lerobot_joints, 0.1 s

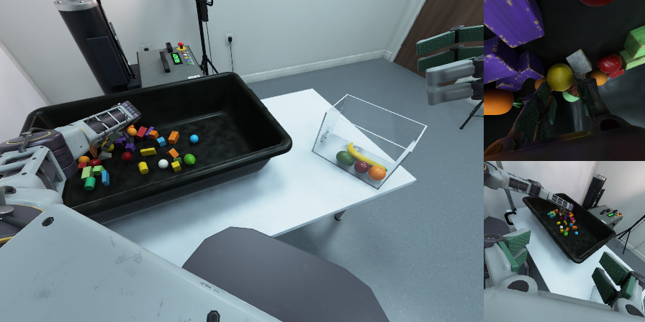R joints 60 39 -24 107 -70 89 -25, 510 -91 550, -1 85 -52, 100 -1 -4, 112. L joints 45 61 -60 44 33 -77 -72, 464 870 61, -28 69 -67, -92 -38 0, 42. Torso joints 172. Camera 97 34 705, 60 27 -75, 41 -91 0
{"right_j1.pos": 59.6, "right_j2.pos": 38.5, "right_j3.pos": -23.6, "right_j4.pos": 106.9, "right_j5.pos": -70.1, "right_j6.pos": 89.3, "right_j7.pos": -24.7, "right_grip.pos": 100, "left_j1.pos": 45.2, "left_j2.pos": 60.8, "left_j3.pos": -60.0, "left_j4.pos": 44.5, "left_j5.pos": 33.2, "left_j6.pos": -76.6, "left_j7.pos": -72.1, "left_grip.pos": 38, "t1.pos": 172.1}

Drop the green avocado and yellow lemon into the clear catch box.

{"right_j1.pos": 59.6, "right_j2.pos": 38.5, "right_j3.pos": -23.6, "right_j4.pos": 107.0, "right_j5.pos": -70.1, "right_j6.pos": 89.3, "right_j7.pos": -24.7, "right_grip.pos": 100, "left_j1.pos": 45.5, "left_j2.pos": 63.5, "left_j3.pos": -59.3, "left_j4.pos": 48.6, "left_j5.pos": 33.8, "left_j6.pos": -79.2, "left_j7.pos": -72.5, "left_grip.pos": 31, "t1.pos": 172.2}
